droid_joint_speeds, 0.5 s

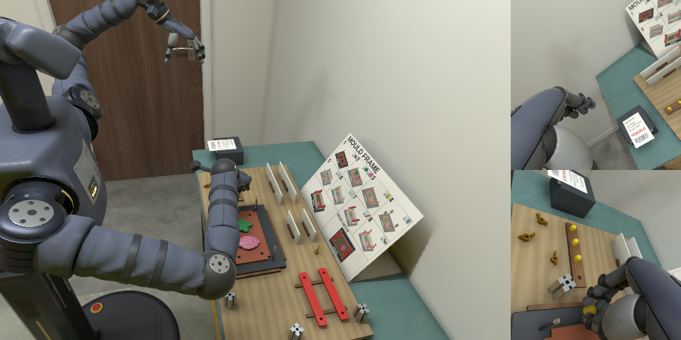R joints 70 15 -82 97 54 -59 27, 499 108 109, 2 3 -100, 55 83 4, 4, tips 15 36 124, 25 55 126, 6 56 125, -9 41 57, -21 40 52. L joints 38 109 -2 108 108 -83 17, 385 451 450, 0 0 -100, -100 0 0, 96, tips 15 12 123, 21 -106 124, 4 -106 125, -13 -107 122, -28 -104 102. Torso joints 709. Base. Camera 328 -667 847, 23 75 -62, 97 -24 7

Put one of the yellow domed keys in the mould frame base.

[-0.16, 0.17, -0.06, 0.09, -0.07, 0.15, -0.11, 1.00, 0.000, 0.000, 0.000, 0.000, 0.000, 0.000, 0.000, 0.000, 0.000, -0.001, 0.005, -0.003, -0.001, 0.002, -0.002, 0.00, 0.00, 0.00, 0.00, 0.00, 0.00, 0.00, 0.00, 0.000, 0.000, 0.000, 0.000, 0.000, 0.000, 0.000, 0.000, 0.000, 0.000, 0.000, 0.000, 0.000, 0.000, 0.000, 0.000, 0.000, 0.000, 0.000]
